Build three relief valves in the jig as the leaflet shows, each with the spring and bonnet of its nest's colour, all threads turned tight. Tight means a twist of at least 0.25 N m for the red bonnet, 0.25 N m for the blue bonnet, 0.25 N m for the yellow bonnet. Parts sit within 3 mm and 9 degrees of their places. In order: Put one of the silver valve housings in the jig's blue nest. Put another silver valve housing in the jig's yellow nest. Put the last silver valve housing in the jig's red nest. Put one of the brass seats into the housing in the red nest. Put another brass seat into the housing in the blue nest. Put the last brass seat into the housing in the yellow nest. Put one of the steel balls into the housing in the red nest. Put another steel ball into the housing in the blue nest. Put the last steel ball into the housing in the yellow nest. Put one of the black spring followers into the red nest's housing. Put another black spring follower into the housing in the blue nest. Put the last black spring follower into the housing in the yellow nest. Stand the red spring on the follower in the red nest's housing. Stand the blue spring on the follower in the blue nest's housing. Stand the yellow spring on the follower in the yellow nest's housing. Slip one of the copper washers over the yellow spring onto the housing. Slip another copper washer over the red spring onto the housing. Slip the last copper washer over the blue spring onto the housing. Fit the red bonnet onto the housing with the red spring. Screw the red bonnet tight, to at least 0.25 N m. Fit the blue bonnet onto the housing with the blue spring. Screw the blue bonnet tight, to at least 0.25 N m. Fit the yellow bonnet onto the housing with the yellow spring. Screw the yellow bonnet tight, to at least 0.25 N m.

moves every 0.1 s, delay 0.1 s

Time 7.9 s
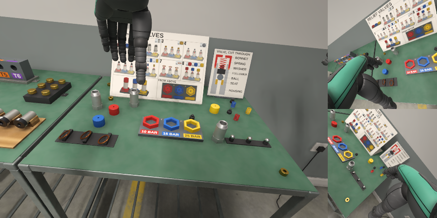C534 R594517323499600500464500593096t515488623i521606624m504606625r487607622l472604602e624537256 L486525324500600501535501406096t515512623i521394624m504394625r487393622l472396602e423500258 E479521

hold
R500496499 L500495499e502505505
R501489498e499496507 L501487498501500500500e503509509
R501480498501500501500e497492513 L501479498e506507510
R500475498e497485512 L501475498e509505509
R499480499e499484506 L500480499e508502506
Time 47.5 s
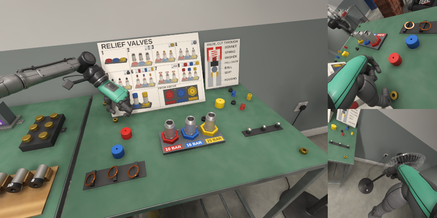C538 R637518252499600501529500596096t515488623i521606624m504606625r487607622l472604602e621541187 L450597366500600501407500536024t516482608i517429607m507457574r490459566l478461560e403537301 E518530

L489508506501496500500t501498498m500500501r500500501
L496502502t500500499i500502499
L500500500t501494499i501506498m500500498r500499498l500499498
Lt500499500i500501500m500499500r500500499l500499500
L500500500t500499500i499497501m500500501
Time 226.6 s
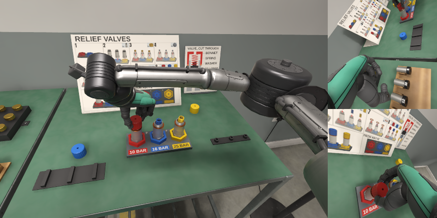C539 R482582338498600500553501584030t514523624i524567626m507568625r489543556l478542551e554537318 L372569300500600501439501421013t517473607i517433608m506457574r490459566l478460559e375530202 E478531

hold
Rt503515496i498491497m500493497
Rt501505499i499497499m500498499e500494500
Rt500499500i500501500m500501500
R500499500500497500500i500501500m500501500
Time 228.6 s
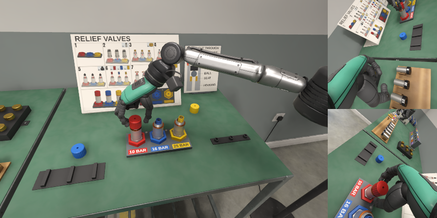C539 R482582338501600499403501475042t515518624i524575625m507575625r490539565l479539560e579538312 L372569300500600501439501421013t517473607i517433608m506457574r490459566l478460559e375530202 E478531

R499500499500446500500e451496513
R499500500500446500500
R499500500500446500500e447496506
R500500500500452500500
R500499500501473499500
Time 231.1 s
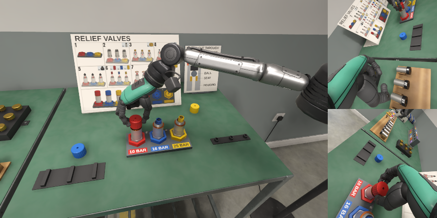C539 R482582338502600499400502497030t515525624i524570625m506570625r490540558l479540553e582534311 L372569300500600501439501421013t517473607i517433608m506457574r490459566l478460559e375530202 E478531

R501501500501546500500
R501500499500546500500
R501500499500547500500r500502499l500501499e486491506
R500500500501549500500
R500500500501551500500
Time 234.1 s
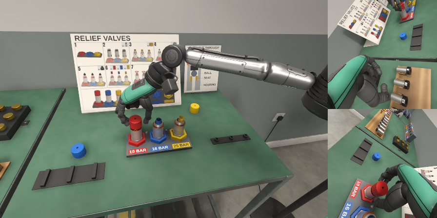C539 R482582338501600500401501487041t515519624i524574625m506575626r490541563l479539558e582534311 L372569300500600501439501421013t517473607i517433608m506457574r490459566l478460559e375530202 E478531

R499500500499450500500r500500502l500500501e461507514
R499499501500450500500
R499499500500450500500r500499501
R499500499500450500500e451498506
R500500499500450500500
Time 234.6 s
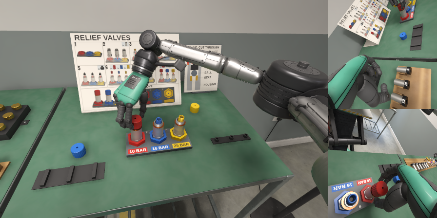C539 R482582338501600499452500412041t515519624i524574625m506575626r490540566l479539559e561538317 L372568300500600501439501421013t517473607i517433608m506457574r490459566l478460559e375529202 E478531

R500499500501463500500
R500500500501483499500
hold
hold
Rt500501500m500499500
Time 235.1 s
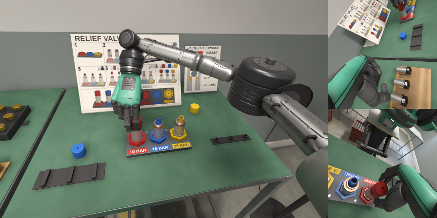C539 R482582338501600500493500400041t515519624i524574625m506575626r490540566l479539559e547537318 L372569300500600501439501421013t517473607i517433608m506457574r490459566l478460559e375530202 E478531

R500500500t500505500i500495500m500495500
hold
Rt500505500i500495500m500494500
Rt500501500i500499500m500499500
Rt501508498i499496499m500496498r500500499l500501499
R501501500500503500500t501517496i499492498m500493497r500500497l501500498
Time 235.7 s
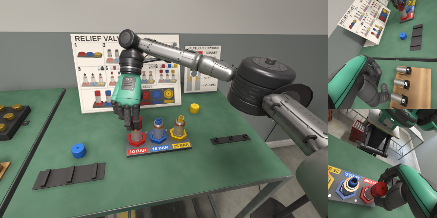C539 R482582338501600500493500400033t515522625i524571626m506571626r490540566l479539559e547537318 L372569300500600501439501421013t517473607i517433608m506457574r490459566l478460559e375530202 E478531

R501501500500520500500t502522494i499489497m500490496l501500497e520500500
R501500500500540500500r500500497l501501497
R501500500500549500500i498489498m500489497r500500497l501500497
R501500500500550500500r500500497l500500498e549499493
R501500500501550500500r500500497l500500498
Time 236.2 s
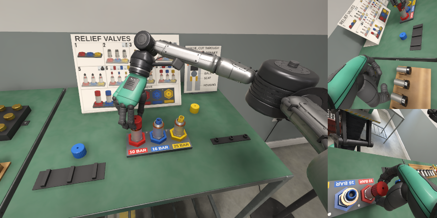C539 R482583338502600500447501415030t514525624i524569625m506570625r490540562l479540556e560538317 L372569300500600501439501421013t517473607i517433608m506457574r490459566l478460559e375530202 E478531

R501500500501551500500
R502501500501551501500t504520494r500501497l500501498e542492485
R502501500501550501500
R502501500500548501500
R501501499500546500500i498489497r499501499l500501499
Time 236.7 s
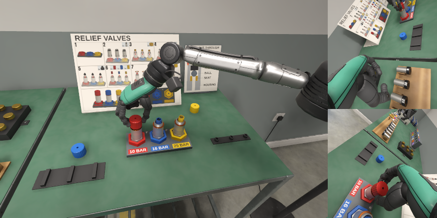C539 R482582338501600500400501492030t515525624i524570626m506570625r490541558l479540552e582534311 L372569300500600501439501421013t517473607i517433608m506457574r490459566l478460559e375529202 E478531

R501501499501544500500e505488496
R501500499501544500500e499495500
R501500499500545500500r500501499l500501499
R500500499500548500500
R500500499501550500500
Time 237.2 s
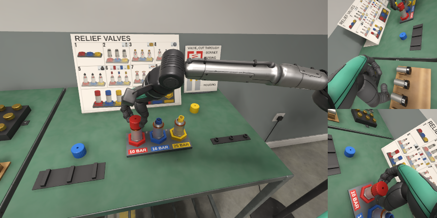C539 R482583338500600498427501569030t515525624i524570625m506570625r490542557l478542551e584530310 L372569300500600501439501421013t517473607i517433608m506457574r490459566l478460559e375529202 E478531

R500500499501551499500
R500500499500550499500e455493514
R500500499500550499500e452490511
R500500499501541499500
R500500499501521499500
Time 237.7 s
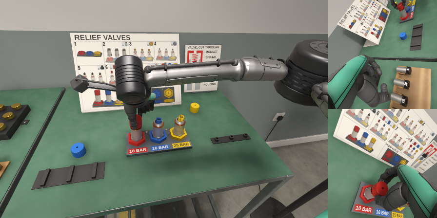C539 R482582337499600499512501599030t515525624i524570625m506570625r490542556l478542551e565527316 L372568300500600501439501421013t517473607i517433608m506457574r490459566l478460559e375529202 E478531

R500500499500506499500
hold
hold
R501499500t501511497i499494498m500494498
Rt500501500i500499500m500499500
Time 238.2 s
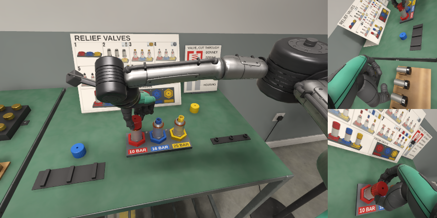C539 R482583337500600500531500595030t515525624i524570625m506570625r490542556l478542551e559528317 L372569300500600501439501421013t517473607i517433608m506457574r490459566l478460559e375529202 E478531

Rt500499500i500501500m500501500
R500499500500497500500t500499500i500502500m500502500
R500499500500479500500t500499500i500502500m500502500
R500499500500460500500t500498500i500503500m500503500e537499493
R502499500499452500500t500497500m500503500
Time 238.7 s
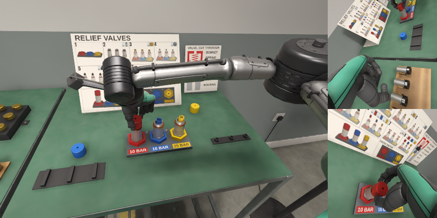C539 R482583337500600500510500599036t515522624i524572625m506572626r490542556l478542551e562528317 L372569300500600501439501421013t517473607i517433608m506457574r490459566l478460559e375529202 E478531

R502499500499450500500t500498500r500499501l500499501e544504487
R501500500500449501500r500497503l500500503
R500500500500450501500t500499500r500499506l500499504e533505486
R500500500499452501500r500500505l501498506
R500499501499453501500r500500503
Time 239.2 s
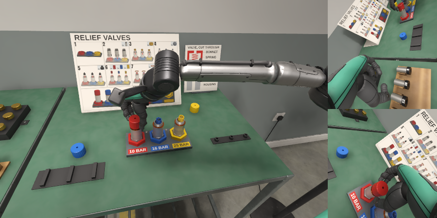C539 R482582337501600499427502568040t515519624i524574625m506575626r490540561l478541554e583529310 L372568300500600501439501421013t517473607i517433608m506457574r490459566l478460559e375530202 E478531

R500500501500454501500r500500502l500500502
R499499502500454501500r500500502l500500502
R499499501499453501500r500500502
R499499501499451501500r500500502
R499500500499450501500r500500502l501499501e468508513
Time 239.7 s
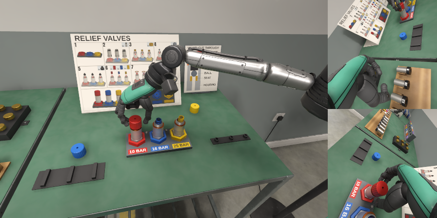C539 R482582338501600499401501488041t515519624i524575625m506575626r490540564l478540559e582534311 L372569300500600501439501421013t517473607i517433608m506457574r490459566l478460559e375529202 E478531

R499500500500450500500
R499499500500450500500
R499500500500450500500e453501510
R499500500500450500500
R500500500500450499500
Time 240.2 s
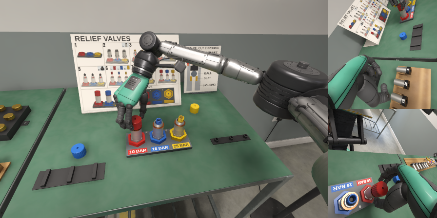C539 R482583338500600500451500413041t515519624i524575625m506575626r490540566l479539560e561537317 L372569300500600501439501421013t517473607i517433608m506457574r490459566l478460559e375529202 E478531

R500499499500463499500
R500499500501483499500
hold
hold
Ri499499500m500499500
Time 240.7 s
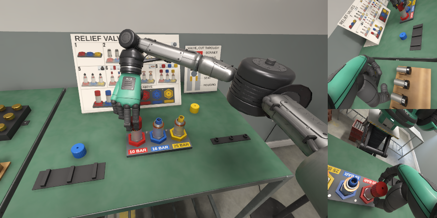C539 R482582338501600500493500400041t515519624i524575625m506575626r490540566l479539560e547537318 L372569300500600501439501421013t517473607i517433608m506457574r490459566l478460559e375529202 E478531

R500501500500500500500t500504500i499495500m500494500
hold
Rt500504500i500495500m500494500
Rt500504500i500501500m500497500
Rt500506499i500496499m500496498r500500499l500500499
R500500500500504500500t501514497i499492498m500493497r500500497l500500497e504497500
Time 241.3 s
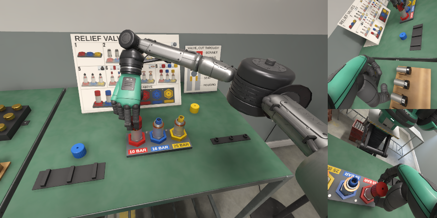C539 R482583338501600500493500400033t515522624i524571626m506570626r490540566l479539560e547537318 L372569300500600501439501421013t517473607i517433608m506457574r490459566l478460559e375529202 E478531

R501501500500521500500t502520494i499488497m499489495l501500497e521498500
R501500500501539500500t502520495r500500497
R502500500501548500500t502520495m499489497r500500497l501501497
R502500500500551501500i499489498m500489497e550500493
R501500500500551501500r500500497l500500498
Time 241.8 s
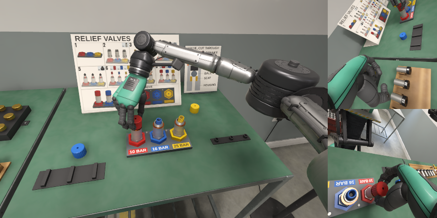C539 R482583338502600501447502415030t514524624i524569625m506569625r490540562l479539556e560538317 L372569300500600501439501421013t517473607i517433608m506457574r490459566l478460559e375530202 E478531

R501500500500551500500r500501497l500500498
R502500500500551500500e539491486
R502501500501550501500
R502501499501548501500t504520495i498488497r500501498l500501498
R501500499501545500500
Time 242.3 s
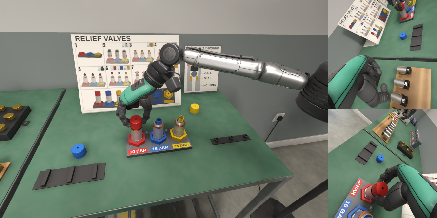C539 R482583338501600500400501493030t514524624i524569626m506569625r490541558l479540553e582534311 L372569300500600501439501421013t517473607i517433608m506457574r490459566l478460559e375530202 E478531

R501501499501545500500
R501501499501546500500r499501499l500501499e498499501
R500500499501547500500
R500500499501549500500
R500500499501550500500
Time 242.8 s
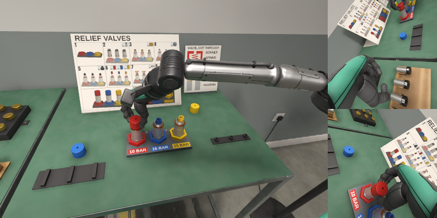C539 R482583338500600499429501571030t516524624i524569625m506569625r490542556l478541551e584531310 L372569300500600501439501421013t517473607i517433608m506457574r490459566l478460559e375529202 E478531

R500500499501550500500e461494514
R499500499500551500500e455489513
R499500499500551500500
R500500499501539499500e461496507
R500500499501519499500
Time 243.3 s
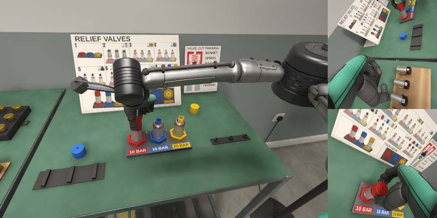C539 R482583338499600499515501599030t516524624i524569625m506568625r490542556l478542551e564529316 L372569300500600501439501421013t517473607i517433608m506457574r490459566l478460559e375530202 E478531

hold
hold
hold
hold
R500499500t501516496i499491498m500492497r500501500
Rt500505499i499497499m500497499
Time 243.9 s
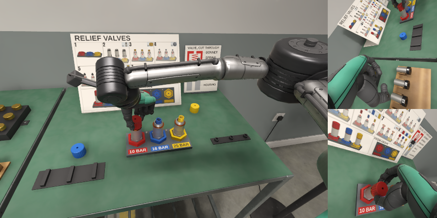C539 R482583337500600500531500595030t516524624i524569625m506568625r490542556l478542551e559528317 L372569300500600501439501421013t517473607i517433608m506457574r490459566l478460559e375529202 E478531

Rt500499500i500501500m500501500r500499500
R500499500500497500500t500499500i500501500m500501500r500499500
R500499500500480500500t500499500i500502500m500502500
R501499500500461500500t500498500i500502500m500502500
R502499500500452500500t500496500i500504500m500504500e544501489
R501500500500450500500t500497500
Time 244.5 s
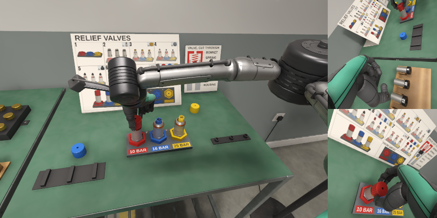C539 R482583338500600500502500600035t516521624i524572626m507571626r490542556l478542551e567528316 L372569300500600501439501421013t517473607i517433608m506457574r490459566l478460559e375529202 E478531

R500500499499449500500i500502500m500503500r500499502l500499501
R500500500499450500500r500499506l501497503
R500499501500452500500t499500500i500499500l501498505e521503490
R500499501499453501500
R500499501499454501500r500500502l500500502
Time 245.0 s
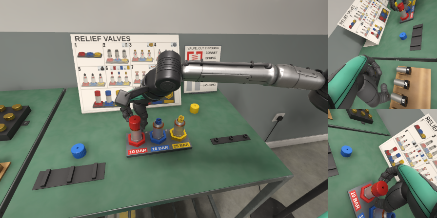C539 R482583338502600500421502561042t516518624i524575626m507575626r490540561l479539554e584530310 L372569300500600501439501421013t517473607i517433608m506457574r490459566l478460559e375530202 E478531

R500500501499454501500r500500502l500500502
R500500501499453501500r500500502
R500500501499452501500r500500502
R499499500499450500500r500500502l501500502e469508513
R499499500500449500500
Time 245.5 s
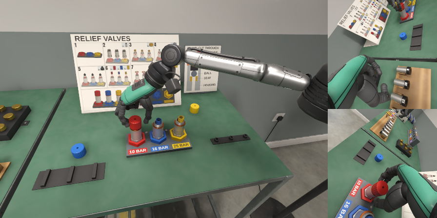C539 R482583338501600500402501479041t515518624i524575626m507575626r490541564l478539557e580536312 L372569300500600501439501421013t517473607i517433608m506457574r490459566l478460559e375530202 E478531

R499499500500450500500l500500502
R499500500499450500500e452501510
R499500500500450500500
R499500500500450499500
R500500499500463499500
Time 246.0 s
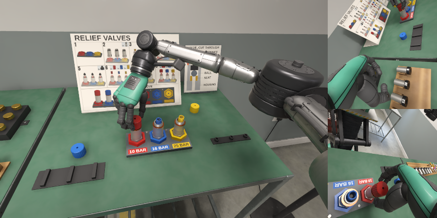C539 R482582338500600500460500408041t515518624i524575626m507575626r490541566l478539560e556537318 L372569300500600501439501421013t517473607i517433608m506457574r490459566l478460559e375529202 E478531

R500499500501483499500
R501499501501496499500
R501500500
hold
hold
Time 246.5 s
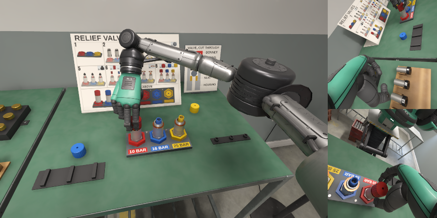C539 R482582338501600500493500400041t515518624i524575626m507575626r490541566l478539560e547537318 L372568300500600501439501421013t517473607i517433608m506457574r490459566l478460559e375529202 E478531

Rt500503500i500496500m500496500
R500501500t500505500i500494500m500494500e500496500
Rt500505500i500494500m500494500
Rt500504500i500498500m500499500
Ri499497499m500497499
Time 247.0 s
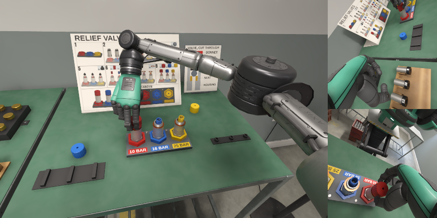C539 R482583338501600500492500400033t515522624i524570626m507571626r490541566l478539560e547536318 L372569300500600501439501421013t517473607i517433608m506457574r490459566l478460559e375529202 E478531

R500500500500503500500t501511497i499493498m500493497r500500498l501501498
R501500500500521500500t502519495i498489497m499489496r500500497
R501500500501540500500t502521494i499489497l501500497
R502500501501548500500i498488497m499489496r500500497l500500498e548501496
R502500501500550501500m500490497r500500497l500500498
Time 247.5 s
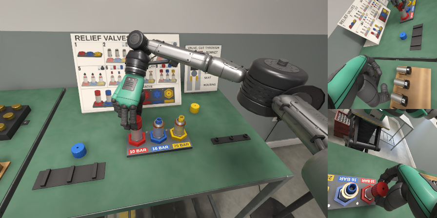C539 R482583338502600501463501407030t515524624i524569625m506569625r490541563l479540557e555538318 L372569300500600501439501421013t517473607i517433608m506457574r490459566l478460559e375529202 E478531

R501500500500551501500r500500497l501500498
R501500500501551500500r500500497l501501498e545494487
R501500500501551500500
R501500500501550501500r500501497l500500498
R502500499501548501500e524486488
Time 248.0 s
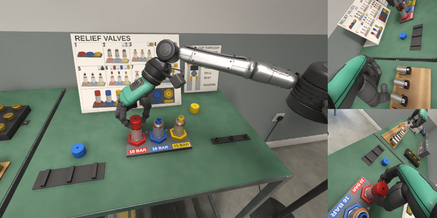C539 R482583338502600500403502475030t515524624i524569625m506569625r490541559l479540554e579535312 L372569300500600501439501421013t517473607i517433608m506457574r490459566l478460559e375529202 E478531

R502500499500545500500l500500498
R501500499500544500500
R500500500501545500500r499501499l500501499e498500501
R500500499501547500500
R500500499501549500500
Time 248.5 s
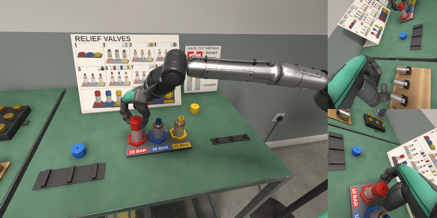C539 R482583338501600499418501557030t514524624i524569625m506569625r490542557l479541552e585531309 L372569300500600501439501421013t517473607i517433608m506457574r490459566l478460559e375530202 E478531

R500500499501550499500
R500499499501551499500e460494515
R500500499501551499500e455488513
R500500500500550499500
R500499499500539499500
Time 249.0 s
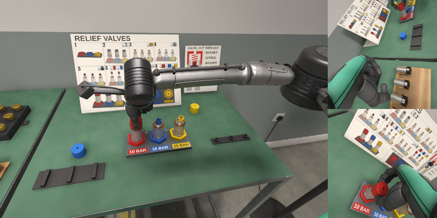C539 R482584338499600499497501600030t514524624i524569625m506569625r490542556l478541551e568529315 L372569300500600501439501421013t517473607i517433608m506457574r490459566l478460559e375530202 E478531

R500499499501519499500
hold
hold
hold
hold
